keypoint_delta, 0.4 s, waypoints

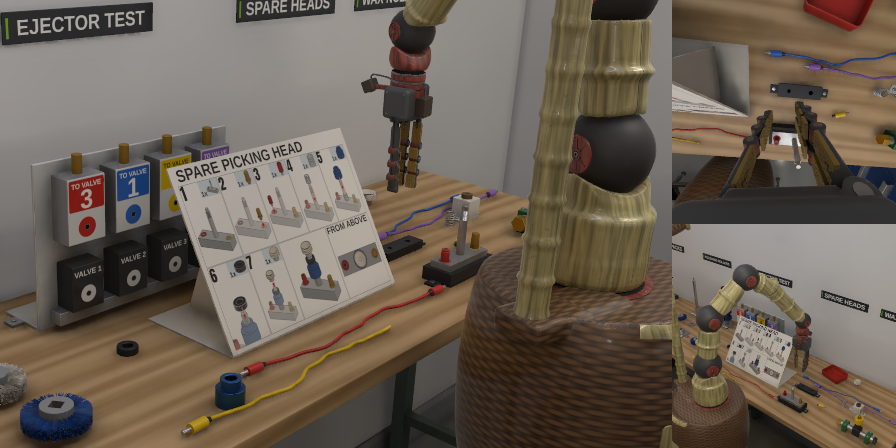R 153 525 1780, 0 100 1, 51 -1 86, 36. Base. Camera 692, 2 33 94, 100 -6 0

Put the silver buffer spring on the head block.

R533534581520500493476499508 B500500500
